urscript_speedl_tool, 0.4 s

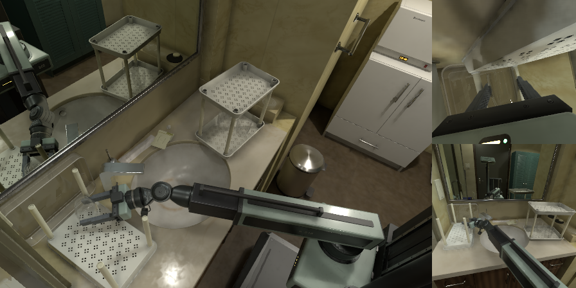R -327 872 423, -95 22 -23, 23 1 -97, 66. Camera 1791, 9 75 65, 99 -12 0

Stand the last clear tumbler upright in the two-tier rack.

speedl(in_tool([-0.106, -0.001, -0.024, 0.00, 0.00, 0.00]), a=5)
rq_move(124)
